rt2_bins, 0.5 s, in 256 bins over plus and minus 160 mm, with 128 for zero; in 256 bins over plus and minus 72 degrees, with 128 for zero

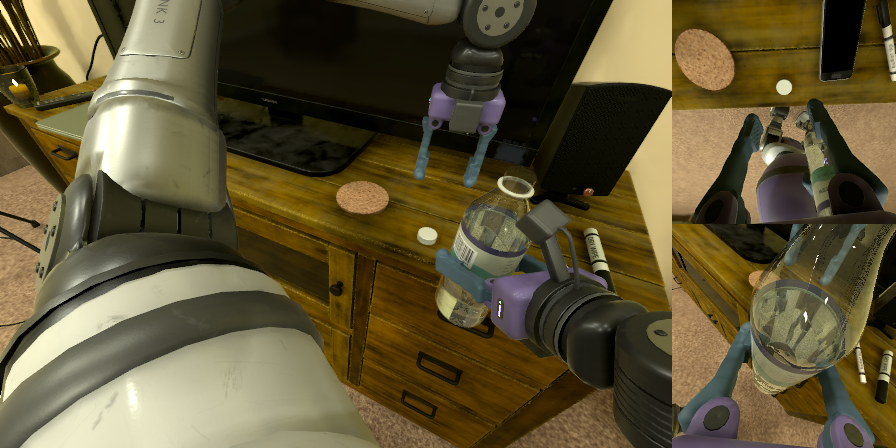R 359 185 124, 34 81 -47, 92 -39 0, 66. L 440 320 146, 0 0 -100, 68 -73 0, 58. Camera 84 70 408, 39 62 -68, 85 -53 0

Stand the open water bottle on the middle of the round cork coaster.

0 128 128 128 128 128 128 103 118 111 212 128 128 128 108
